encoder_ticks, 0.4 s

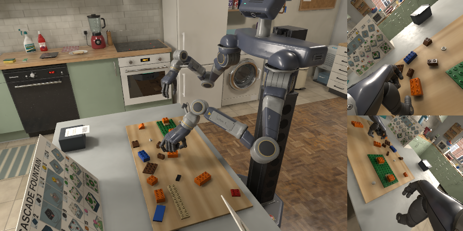R joints 82 48 -59 117 68 -95 -14, 402 -300 132, -1 0 -100, 87 50 -1, 50, tips 15 14 124, 24 79 126, 7 79 125, -10 40 66, -21 39 59. L joints 42 49 -75 103 23 -84 48, 522 137 49, 0 -2 -100, -100 -4 0, 30, tips 16 -16 107, 16 -78 108, 6 -44 74, -10 -41 65, -21 -39 60. Torso joints 565. Base. Camera 767 972 699, -25 -84 -47, -95 30 -3
2975,2598,1378,3380,2823,968,1886,50,15,14,124,24,79,126,7,79,125,-10,40,66,-21,39,59,2521,2604,1192,3219,2312,1091,2594,30,16,-16,107,16,-78,108,6,-44,74,-10,-41,65,-21,-39,60,565,0,0,2048

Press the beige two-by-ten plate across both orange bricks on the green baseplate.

2974,2599,1378,3379,2823,968,1886,50,15,14,124,24,79,125,7,79,125,-10,40,65,-21,40,59,2676,2634,1217,3144,2426,1194,2397,30,16,-15,107,16,-79,108,6,-44,74,-10,-41,66,-21,-39,60,565,0,0,2048
